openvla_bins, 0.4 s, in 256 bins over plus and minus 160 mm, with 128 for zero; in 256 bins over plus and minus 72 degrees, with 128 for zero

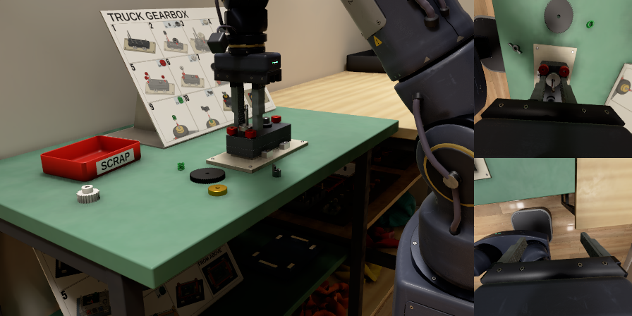R 384 -258 911, 3 95 31, 62 -26 74, 110. L 20 -64 828, 3 95 30, -80 -16 58, 28. Camera 263, -3 -95 -31

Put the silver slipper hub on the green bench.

128 128 128 128 128 128 255 128 121 126 128 128 128 45
